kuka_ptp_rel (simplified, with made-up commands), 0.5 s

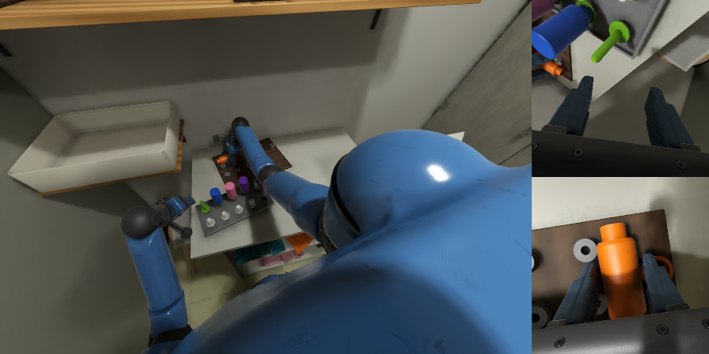R joints 14 46 50 24 -87 85, 728 -286 834, 26 35 -90, 96 -19 20, 49. L joints -23 12 125 9 -101 29, 512 -5 938, 48 -37 -80, 7 92 -39, 58. Torso joints 594. Base. Head -38 52. Camera 89 -47 1512, 48 -38 -79, -62 -78 0

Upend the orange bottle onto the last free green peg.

R: PTP_REL {A1 0.01, A2 0.13, A3 -0.24, A4 0.01, A5 0.05, A6 -0.04}
R: GRIP(30.6)
